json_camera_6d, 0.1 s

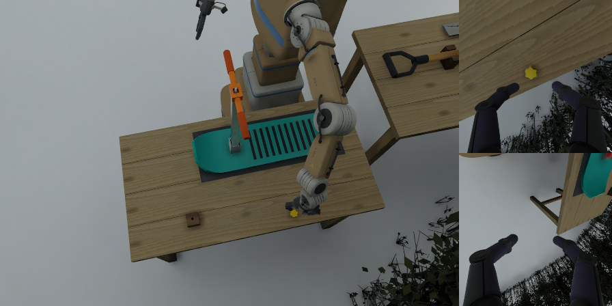R -133 -510 1435, -34 72 61, 5 66 -75, 60, tips 0 -38 146, 0 38 147. L 271 222 1301, 1 37 93, 97 21 -9, 56, tips 0 36 146, 0 -36 146. Base. Camera 1379, -1 -37 -93
{"right": {"position": [-0.133, -0.510, 1.435], "rotation": [0.938, 0.223, 0.264, 0.053, 0.662, -0.748], "gripper": 0.060, "thumb": [0.000, -0.038, 0.146], "index": [0.000, 0.038, 0.147]}, "left": {"position": [0.271, 0.222, 1.301], "rotation": [0.228, -0.906, 0.357, 0.974, 0.209, -0.090], "gripper": 0.056, "thumb": [0.000, 0.036, 0.146], "index": [0.000, -0.036, 0.146]}, "base": [0.000, 0.000, 0.000]}

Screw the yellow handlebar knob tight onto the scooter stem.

{"right": {"position": [-0.133, -0.510, 1.435], "rotation": [0.938, 0.223, 0.263, 0.053, 0.661, -0.749], "gripper": 0.060, "thumb": [0.000, -0.038, 0.146], "index": [0.000, 0.038, 0.146]}, "left": {"position": [0.268, 0.226, 1.315], "rotation": [0.232, -0.905, 0.357, 0.973, 0.213, -0.092], "gripper": 0.047, "thumb": [0.000, 0.031, 0.146], "index": [0.000, -0.031, 0.146]}, "base": [0.000, 0.000, 0.000]}
